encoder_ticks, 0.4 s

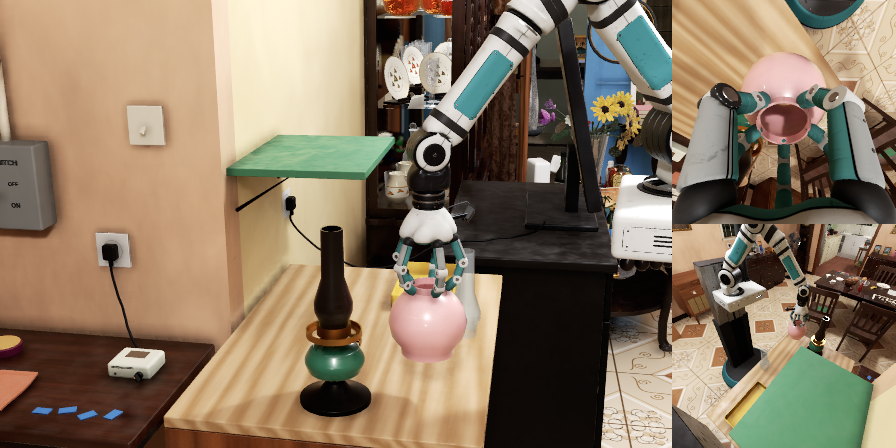R joints -29 29 113 0 38 -61, 484 235 242, 0 0 -100, 0 100 0, 60, tips 0 -39 146, 36 -12 146, 22 30 145, -22 30 146, -36 -11 146. Torso joints 853. Base. Camera 116 1706 803, 33 -90 -28, -94 -34 -2
1719,2376,3338,2046,2478,1356,60,0,-39,146,36,-12,146,22,30,145,-22,30,146,-36,-11,146,853,0,0,2048

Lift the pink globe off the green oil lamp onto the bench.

1719,2500,3322,2045,2367,1357,45,0,-25,141,16,-6,138,10,14,138,-9,15,139,-16,-7,138,853,0,0,2048
